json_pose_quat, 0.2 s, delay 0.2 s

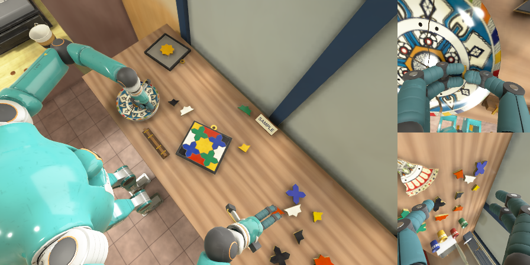R 477 -517 996, 54 -36 -76, 83 10 55, 96, tips 0 -59 145, 12 58 146, -12 51 146. L 444 153 849, 0 -1 -100, 28 -96 0, 0, tips 0 10 129, 12 -8 131, -12 -7 131. Base. Camera 389 -332 1636, 19 26 -94, 76 -65 -3
{"right": {"position": [0.477, -0.517, 0.996], "rotation": [0.339, 0.668, 0.659, 0.072], "gripper": 0.096, "thumb": [0.000, -0.059, 0.145], "index": [0.012, 0.058, 0.146], "middle": [-0.012, 0.051, 0.146]}, "left": {"position": [0.444, 0.153, 0.849], "rotation": [0.002, 0.990, 0.144, -0.002], "gripper": 0.000, "thumb": [0.000, 0.010, 0.129], "index": [0.012, -0.008, 0.131], "middle": [-0.012, -0.007, 0.131]}, "base": [0.000, 0.000, 0.000]}

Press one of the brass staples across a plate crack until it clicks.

{"left": {"position": [0.443, 0.153, 0.855], "gripper": 0.005, "thumb": [0.000, 0.013, 0.130], "index": [0.012, -0.011, 0.131], "middle": [-0.012, -0.011, 0.131]}}
